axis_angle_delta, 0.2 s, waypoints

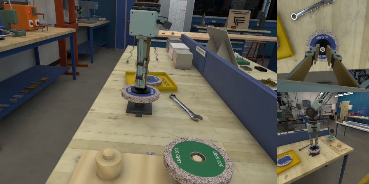R 548 -641 120, 0 0 -100, -98 20 0, 27. Base. Camera -151 -644 358, 92 2 -38, 4 -100 6

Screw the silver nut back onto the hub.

position: 0.0 0.0 0.0; rotation: -0.02 -0.04 1.00 0.4
base: 0.0 0.0 0.0
